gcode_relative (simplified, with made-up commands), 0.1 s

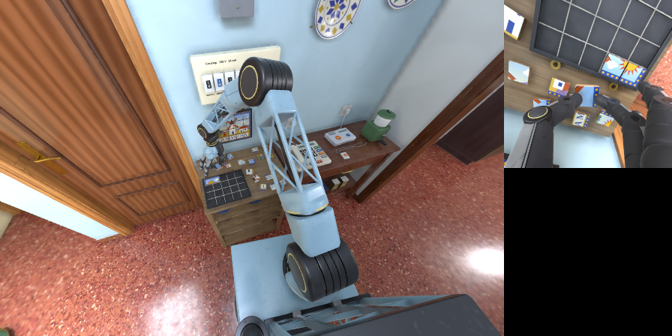R 722 278 78, 0 0 -100, -44 90 0, 21, tips 0 -22 176, 30 95 176, 0 22 179, -30 95 176. Camera 14 189 893, 61 -12 -78, -19 -98 0

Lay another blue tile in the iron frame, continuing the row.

G91 G1 X-5.1 Y-2.1 Z-0.3 A0.0 B0.0 C-9.7 S6.1
